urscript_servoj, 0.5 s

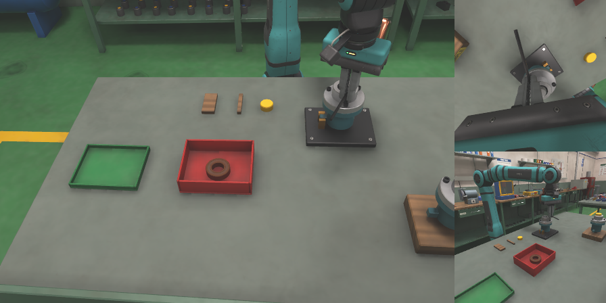R joints -18 -11 107 0 85 -140, 515 150 138, -1 0 -100, -38 -93 0, 4. Camera 1178 55 662, -67 -16 -73, -16 98 -7
servoj([-0.3168, -0.1975, 1.8674, 0.0065, 1.4777, -2.4368])
rq_move(245)

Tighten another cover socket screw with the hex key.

servoj([-0.3122, -0.2051, 1.8743, 0.0104, 1.4725, -1.4229])
rq_move(254)
